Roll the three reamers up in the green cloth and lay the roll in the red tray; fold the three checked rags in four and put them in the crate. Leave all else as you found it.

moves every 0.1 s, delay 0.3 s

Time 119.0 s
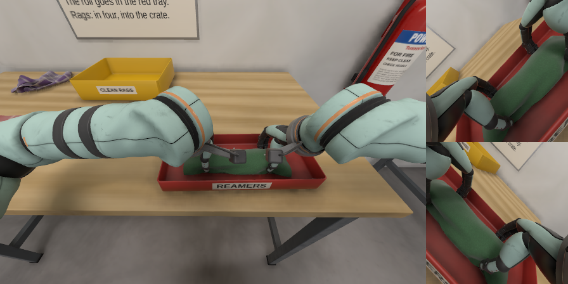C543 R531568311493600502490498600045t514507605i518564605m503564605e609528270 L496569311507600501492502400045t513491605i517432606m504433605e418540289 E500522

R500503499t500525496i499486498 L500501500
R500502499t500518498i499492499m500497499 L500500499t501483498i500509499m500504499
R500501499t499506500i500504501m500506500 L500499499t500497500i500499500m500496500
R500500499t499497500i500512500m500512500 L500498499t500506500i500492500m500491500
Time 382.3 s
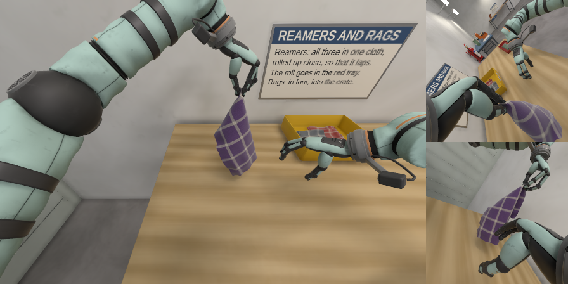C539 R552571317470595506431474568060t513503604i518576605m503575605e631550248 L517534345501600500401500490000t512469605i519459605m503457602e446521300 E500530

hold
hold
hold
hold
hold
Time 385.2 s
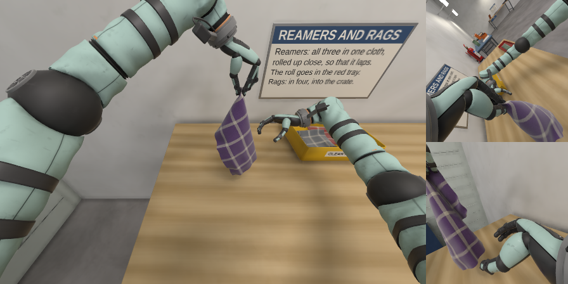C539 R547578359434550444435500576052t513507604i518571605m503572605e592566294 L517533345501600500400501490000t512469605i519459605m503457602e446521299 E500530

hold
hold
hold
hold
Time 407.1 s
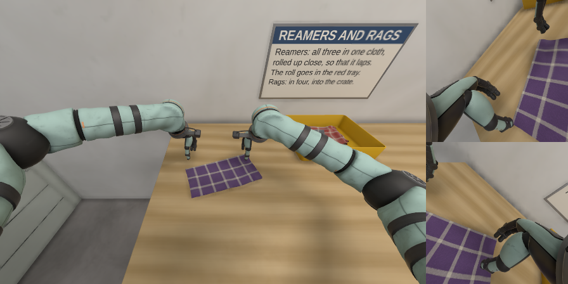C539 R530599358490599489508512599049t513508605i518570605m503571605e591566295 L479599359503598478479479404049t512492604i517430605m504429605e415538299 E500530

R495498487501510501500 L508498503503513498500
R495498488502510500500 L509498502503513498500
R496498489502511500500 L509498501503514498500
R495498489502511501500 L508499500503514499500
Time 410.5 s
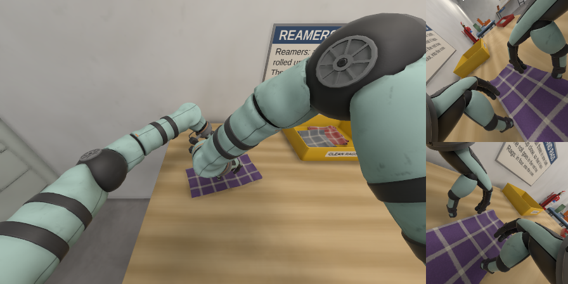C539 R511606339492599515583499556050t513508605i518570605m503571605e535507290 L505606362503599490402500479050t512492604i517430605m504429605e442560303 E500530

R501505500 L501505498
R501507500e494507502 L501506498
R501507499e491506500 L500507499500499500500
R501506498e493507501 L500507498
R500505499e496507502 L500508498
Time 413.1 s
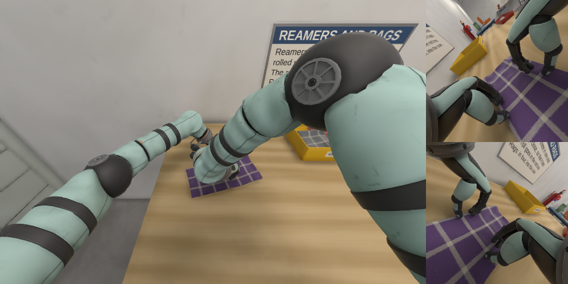C539 R512612339492599515583499556018t513524605i518555605m503554605e530511290 L506613362503599490402501478019t513478604i517447605m504447606e444563302 E500530

Rt499506500i500496500m500495500 Lt500495500i500505500m500505499
Rt499506500i500495500m500495500 Lt500495500i500505500
Rt500505500i500495500 Lt500495500
Ri500495500 Lt500495500
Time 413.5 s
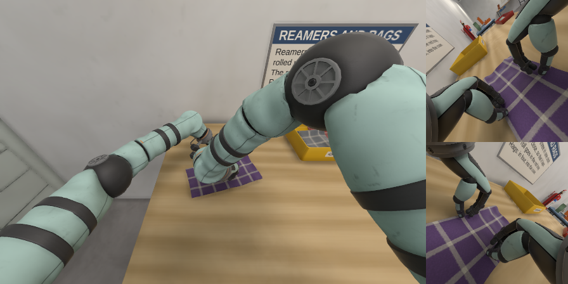C539 R512612339492599515583499556007t513529605i518550605m503548605e530511290 L506613362503599490402501478008t513474604i517452605m504454606e444563302 E500530

Rt501506498i500497499m500498499 Lt500495500
Rt501511496i499494497m501496498 Lt500497500i500502500
Rt501512495i499494497 Lt501492497i500506497m500502499
Rt501507498i500496499m500498499 Lt501490496i499508497m500503499
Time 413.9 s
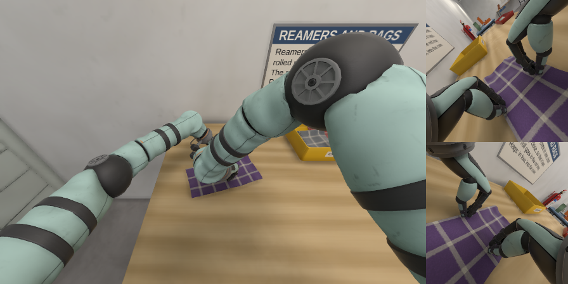C539 R512612339492599515583499556000t513535605i518545606m503543606e530511290 L506613362503599490402501478000t513468605i517457606m504458605e444563302 E500530

Rt501504499i500497499 Lt500496499i500503499m500501500
hold
Rt500503499i500497499m500499500
hold
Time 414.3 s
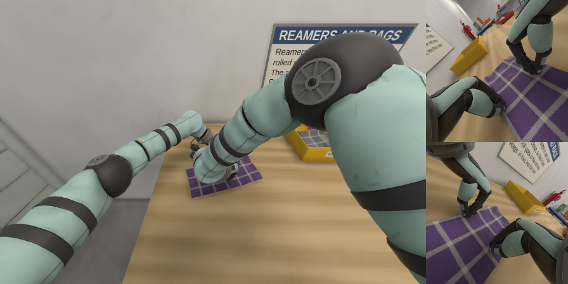C539 R512612339492599515583499556000t513538604i518545606m504541605e530511290 L506613362503599490402501478000t513465604i518458605m504459605e444563302 E500530

Ri500498499
hold
hold
Ri499497499
hold
hold
Ri500497499
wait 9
R501493499 L500493498
R501487499 L500487498
R500485499 L500485498
R500486499 L500485497
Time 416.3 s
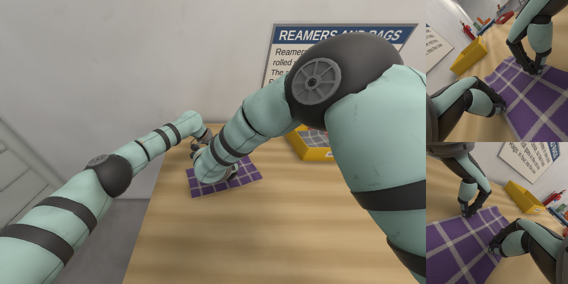C539 R512612339492599515583499556000t512537605i518545605m503542605e530511290 L506613362503599490402501478000t512465605i518458605m504459605e444563302 E500530

R501486499 L500485497
R501486499 L500486498
R500491499 L500491498
hold
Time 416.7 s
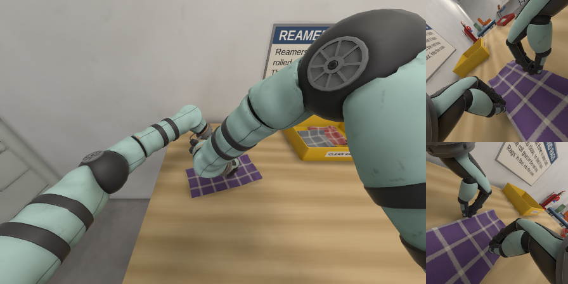C539 R512606339492599515583499556000t512537605i518545605m503542605e532507288 L505607362503599490402501478000t512465605i518458605m504459605e442561303 E500530

hold
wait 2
R501499499
hold
hold
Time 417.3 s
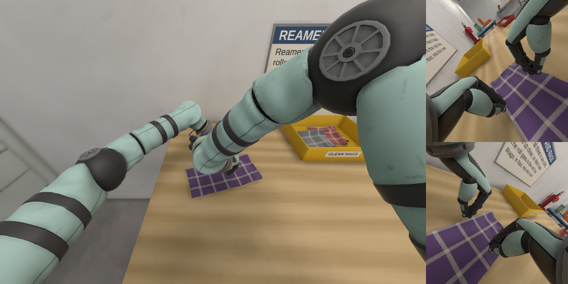C539 R512603339492599515583499556000t512537605i518545605m503542605e533505287 L505605362503599490402501478000t512465605i518458605m504459605e441559303 E500530

hold
hold
R501498499
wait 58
R500499499
R500501499499499499500t501500500i500501500m500502500 L500500499t501500499i499500500m500497500
R500503499499498499500t500487501i500512501m500513501 L500502499t500512501i501488502m499486502
R500504500499498499500t501479501i501522501m499523502 L500503498t500523500i501476500m500478501
R501504500499498499500t500478500i500518500m500522500 L500503498t500524500i500475499m500478500
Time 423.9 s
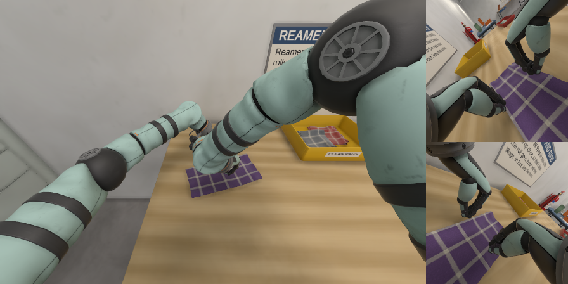C539 R512603339492599514583498556000t512537605i518545605m503542605e533505287 L505605362503599490402501478000t512465605i518458605m504459605e441559303 E500530

R501504499499498499500t500481499i500515499 L501502498
R500503499499498499500i499508499m501509498 L501502498i499491499m500490499
R500503500499498499500 L500503498
R500504499499498499500 L500503498
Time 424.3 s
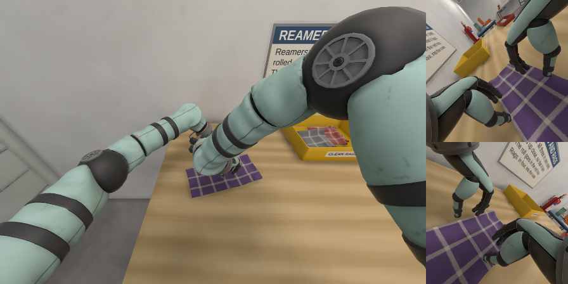C539 R512606339493599512581498558035t513517606i518564606m503564606e533507288 L505607362503599490402501478038t513487605i518435606m503436606e442560303 E500530

R500504499499498499500 L500502498
R501504500499498499500 L500502498
R501504499499498499500 L500503498501500500500
R500503499499498499500 L500503498
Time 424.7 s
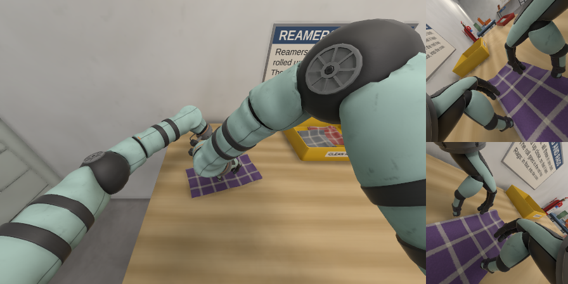C539 R512608339495599510579498561049t513509605i518571605m504570605e533508289 L506609362503599490402501478050t512492605i518429605m503429605e442561303 E500530

R500503500499498499500 L499503498
R500504499499498499500 L500503498
R500504499 L500502499
R500503499 L500502498
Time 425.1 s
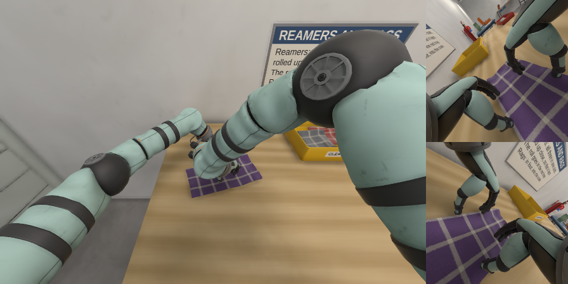C539 R512610340496600508577498564050t513508605i517571605m504570605e533510290 L506611362503599490402501478050t512492605i518429605m503429605e442563302 E500530

R501503499e504507505 L501503498
R501505499e507509507 L501504498
R501506499e506510507 L500505498
R500505499e504510506 L500505498
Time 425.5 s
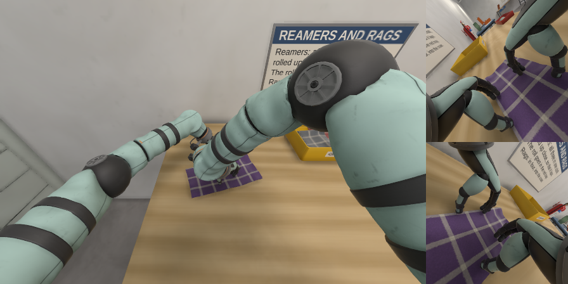C539 R512613340497600507576497565050t513508605i517571605m504570605e532512291 L505613363503599490402501478050t512492605i518429605m503429605e443564302 E500530

R500504499 L500504498
R500502499 L499502498
hold
L500501498
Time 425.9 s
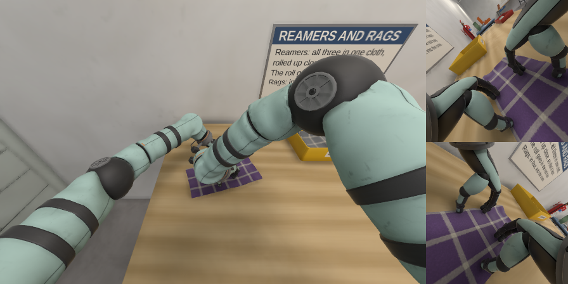C539 R512616340497600507576497565050t513508605i517571605m504570605e534515294 L506616363503599490402501478050t512492605i518429605m503429605e444565302 E500530

hold
Rt500499500 Lm500501501
R500501499500500500500t500504500i500498500m500497500 Lt500497500i500503500m500503501
Rt500506500i500495500m500495500 Lt500495500i500505500m500505500
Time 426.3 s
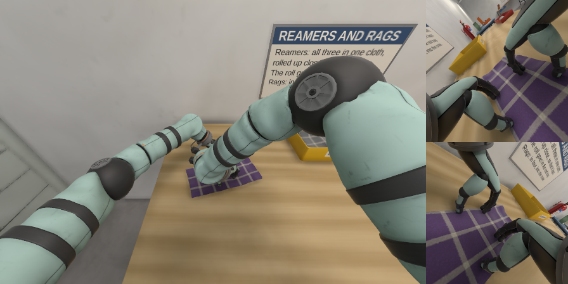C538 R512616340497600507576498565049t513509605i517571605m504570605e534516294 L506616363503600491402501478050t512492605i518429605m503429605e444565302 E500530

Li500505500m500505500
R501501500i500495500m500495500 Lt500495500i500505500m500505500
Ri500495500m500495500 Li500505500m500505500
Rt500505500i500495500m500495500 Lt500496500i500505500
Rt500499500i500494500m500495500 Lt500496500i500505500m500504500
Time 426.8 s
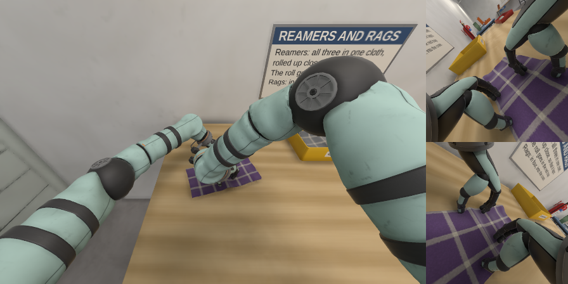C538 R512616340496600507576498565043t513511605i517566605m504566605e535516295 L506616363503600491402501478043t512489605i518434605m503433605e444565302 E500530

Ri500494500m500495500 Lt500495500i500505500m500504500
Ri500494500m500495500 Li500505500m500504501
Ri500494500m500495500 Lt500495500i500505500m500504501
Ri500494500m500495500 Lt500495500i500505500m500504500
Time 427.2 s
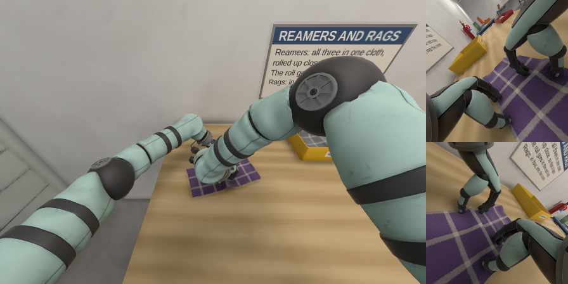C538 R512616340496600507576498565037t513511605i517560606m504561605e535516295 L506616363503600491402501478035t513487605i518440605m504437605e445565302 E500530

Rt500501500i500494500m500495500 Lt500495500i500505500m500505500
Ri500494500m500495500 Lt500494500i500505500m500505500
Ri500494500m500495500 Lt500494500i500505500m500504500
Ri500493500m500495500 Lt500493499i500505500m500504500
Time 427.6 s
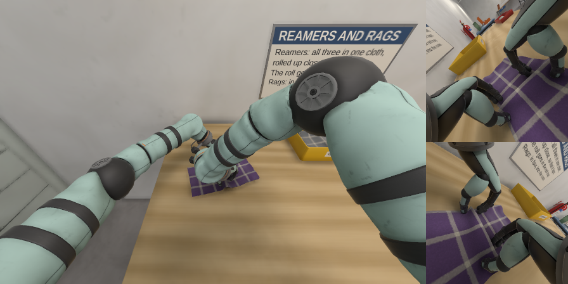C538 R512616340496600507576498565031t513510604i517552606m504555605e535516295 L506616363503600491402501478026t513482605i518446605m504442605e444565302 E500530

Ri500493499m500495500 Lt500493499i500506500m500504500
Ri500492498m500495500 Lt500494500i500506500m500504501
Rm500495500 Lt500495500i500506499m500504500
Rm500495500 Lt500495500i500507498m500505500
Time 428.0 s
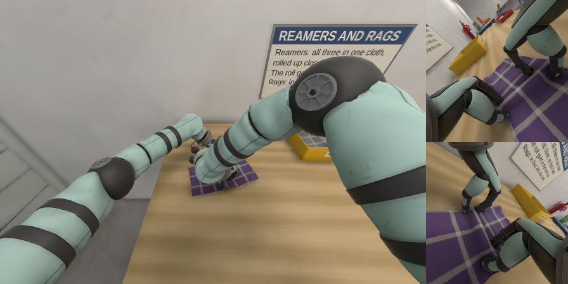C538 R512616340497600507576498565025t512510604i517545606m504550605e535516295 L506616363503600491402501478015t513477605i518452606m504447605e445565302 E500530

Rm499495500 Lt499494500m500505500
Rm499495500 Lt499494500m500505500
Rm500495500 Lt499498499i500503499m500505500
Rt500510500m500499500 Lm500505500
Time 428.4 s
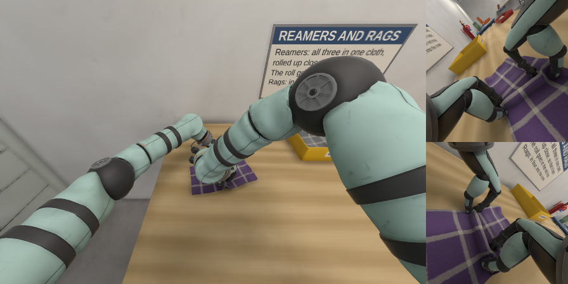C538 R512616340497600507576498565019t512510604i518539604m504545605e535516294 L506616363503600491402501478004t513472605i518459605m504452605e444565302 E500530

Rt501521497i499492497m501496498 Lm500505500
Rt502531492i498485492m501493495 Lm500505500
Rt503531490i497484491m501491495 Lt501488496i498505498m500502498
Rm500491495 Lt502477492i498511495m500504497
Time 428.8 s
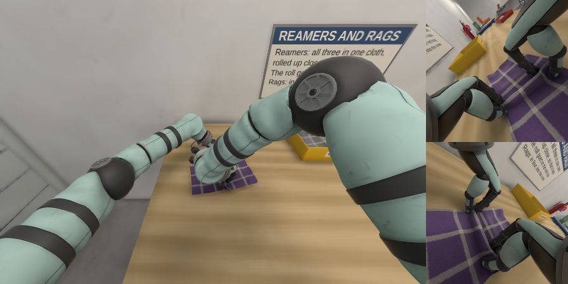C538 R512616340497600507576498565013t513514605i517538604m503540605e535516295 L506616363503600491402501478001t513472605i519459605m504458605e445565302 E500530

Rt503526490m500491496 Lt503470486i497517491m500506495
Rt503527489 Lm500505497
Rt503528489 L500500499i500519490
Lt504472486
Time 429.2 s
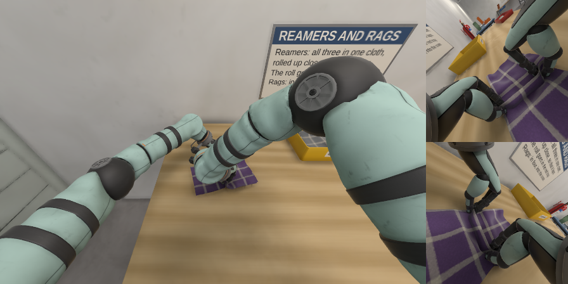C538 R512616340497600507576498565000t513523604i517535603m504537604e535516294 L506616363503600490402501478000t512470604i515458605m504463603e445565302 E500530

hold
Rt503529489 Lm501503498
R501500499
R501497499 L500496499
R500493499 L500491498e500494501
R500489499 L500489498e499492502
R500488498 L499488498
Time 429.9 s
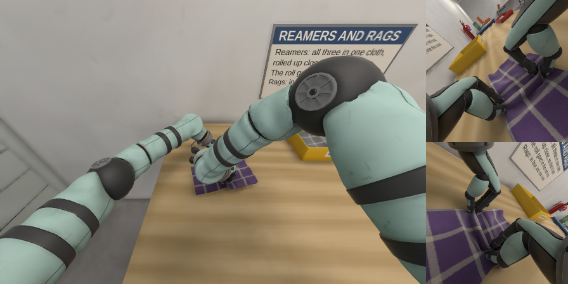C538 R512616340497600507576498565000t513523604i518536603m503536604e535516294 L506616363503600491402501478000t512468604i518458605m503464602e445565302 E500530

R500489498 L500488497
R501488499 L500488497
R501489499 L500489498
R501490499 L500490498
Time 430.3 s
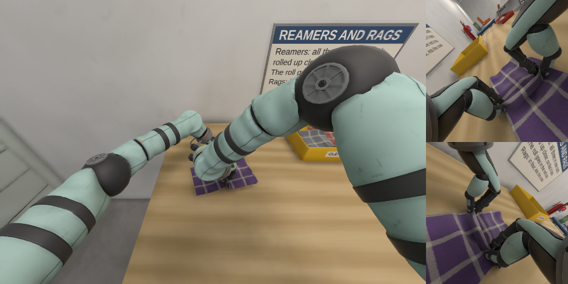C539 R512612340497600507576498565000t513524604i518536604m503536604e535513293 L505612363503600490402501478000t512468604i518458605m503464602e443562302 E500530

R500493499 L500493498
hold
hold
hold
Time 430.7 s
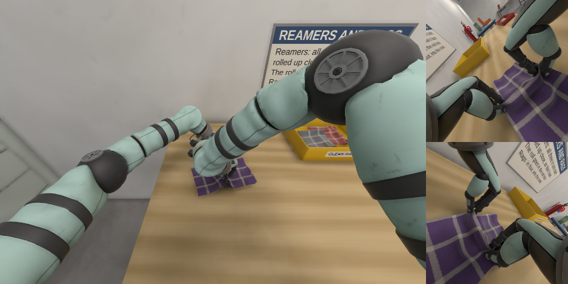C539 R512608340497600507576498565000t513524604i518537604m503536604e537510292 L505608362503600491402501478000t512468604i518458605m503464602e441560303 E500530

hold
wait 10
R501492499 L500492498
R501486499500499500500 L500485498
R501481498 L499480498500499499500
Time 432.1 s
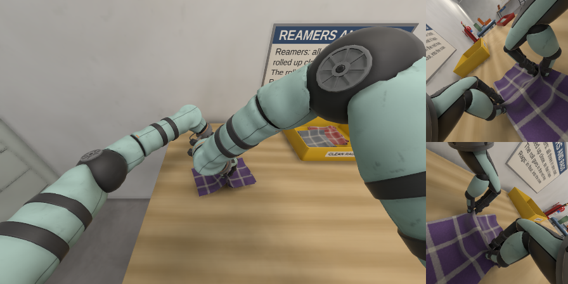C539 R512608340497600507576498565000t513524604i518537604m503536604e537510292 L505608362503599490402501478000t512468604i518458605m503464602e441560303 E500530

R501477497500499500500 L499477497500498499500
R501476498500498500500 L499476496500498500500
R501477498500497500500 L498476496500497500500
R501478497500497500500 L498478496499497500500
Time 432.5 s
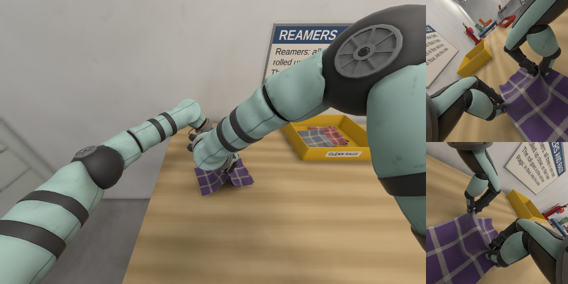C539 R512601339497600507576498565000t513524604i518537604m503536604e538506290 L505601362504599490403502477000t512468604i518458605m503464602e440558303 E500530

R502479498500497500500 L498479496499497500500
R502481498500497500500 L498480496500496500500
R502482497500496500500 L497482495500496500500
R502484497500496500500 L497484495500495500500
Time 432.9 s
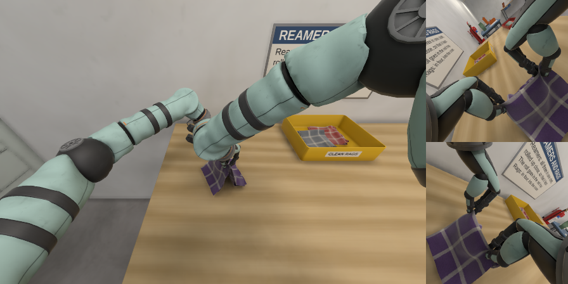C539 R512593339496600507573498568000t513524604i518537604m503536604e542500287 L505593361504599490404501474000t512468604i518458605m503464602e436553303 E500530

R502486497500495500500 L497485495500494500500e492489499
R502488497500494500500 L497488494500494500500
R502489497500493501500 L496489494500493500500
R503490497500493501500 L495490493499492500500
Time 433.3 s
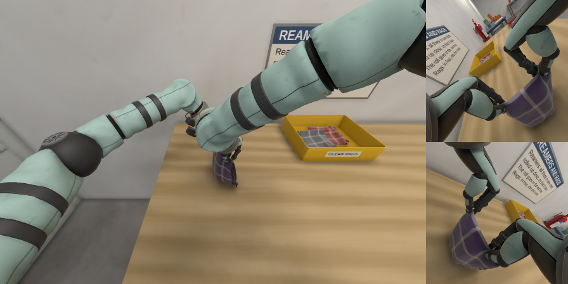C539 R513585338496600507568498573000t513524604i518537604m503536604e546495284 L503585360505599491406501466000t512468604i518458605m503464602e432549303 E500530

R503489497501492500500 L494490492499491499500
R502490496501490500500 L494490491500490499500
R502491496500490501500 L493491490500489500500
R502491496500489501500 L493491488499488500500
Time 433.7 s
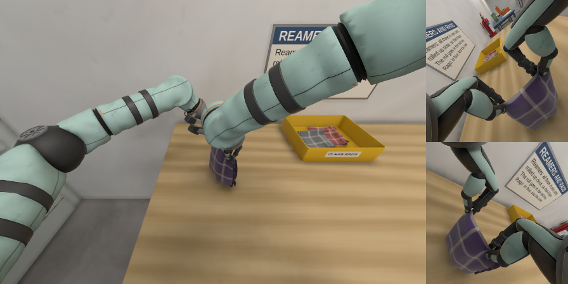C539 R514581338494600507561498579000t513524604i518537604m503536604e552493283 L501581358506599491410501457000t512468604i518458605m503464602e426545302 E500530

R503491496500488501500 L493491487499487500500
R502492496500488501500 L492491486499486500500
R502492496500487501500 L492492485499485500500
R501493495500486501500 L491493484499485499500
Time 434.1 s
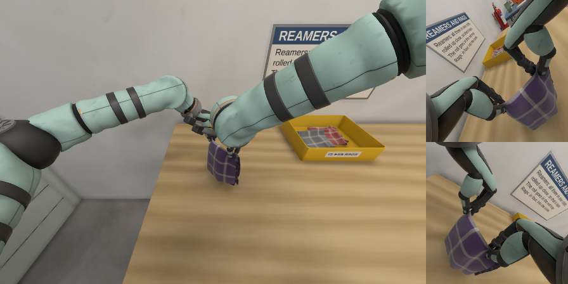C539 R514577337493600506548498588000t514524604i518537604m503536604e559491281 L498578354508599492419502442000t512468604i518458605m503464602e418540300 E500530

R501493495500485501500 L491493483500484499500
R500493496500485501500 L492493482500483500500e491480491
R499494496500484501500 L492494481499482500500
R499496496500483501500 L492495480499482500500
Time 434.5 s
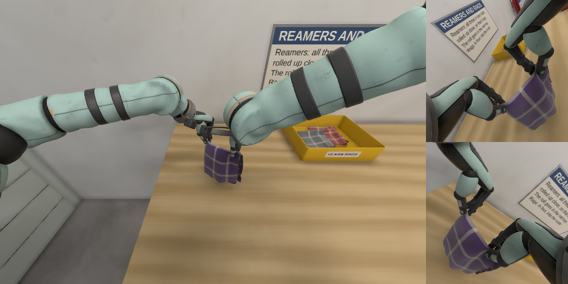C538 R515574335490599504526498597000t514525604i518537604m503536604e568491280 L494574347511599493437502423000t512467604i518458605m503464602e411534296 E500530

R498496497500483501500 L493496479499481500500
R498497497500484501500 L493497480499482500500
R497497497500485501500 L494497481499484500500
R497498497500489501500 L496497485499487500500t505473487
